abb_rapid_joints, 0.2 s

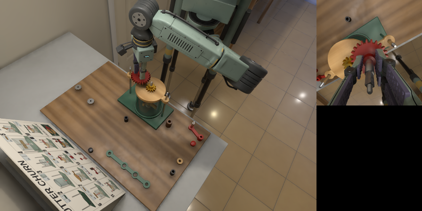R joints -41 108 59 121 -123 -106 139, 531 -142 212, 0 0 -100, -75 -66 0, 23. Torso joints 618. Base. Camera 1025 50 807, -54 -11 -84, -36 93 11
MoveAbsJ [-41.0,107.5,58.5,121.3,-122.6,-105.8,138.5], vmax, fine, tool0;
g_MoveTo 22.6;
Set_torso [618.3];
Set_base [0.0,0.0,0.0];

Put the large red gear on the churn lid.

MoveAbsJ [-41.0,107.2,58.7,121.6,-122.3,-105.7,138.4], vmax, fine, tool0;
g_MoveTo 13.9;
